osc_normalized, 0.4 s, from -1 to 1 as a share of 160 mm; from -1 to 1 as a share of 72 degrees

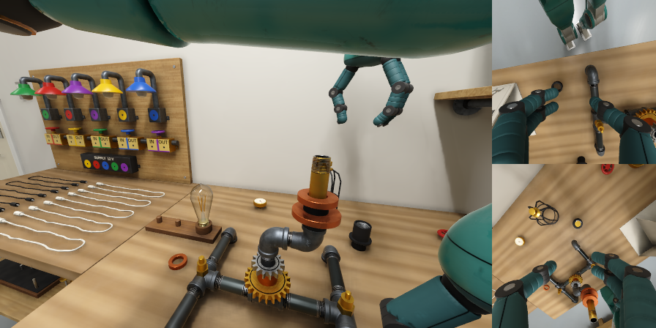R 541 -245 302, -1 1 -100, -85 -53 0, 51, tips 0 -35 146, 12 34 147, -12 34 147. L 259 -167 124, 0 0 -100, 54 84 0, 46, tips 0 32 145, 12 -31 146, -12 -31 146. Base. Head -4 16. Camera 201 -7 312, 96 -7 -28, -7 -100 0

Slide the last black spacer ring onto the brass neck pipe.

[0.005, -0.005, 0.000, 0.000, 0.000, 0.000, 0.18, 0.000, 0.000, 0.000, 0.000, 0.000, 0.000, 0.000, 0.000, 0.000, -0.080, -0.288, -0.343, -0.001, 0.005, 0.143, 0.27, 0.000, 0.000, 0.000, 0.000, 0.000, 0.000, 0.000, 0.000, 0.000, 0.000, 0.000, 0.000, 0.000, 0.000]
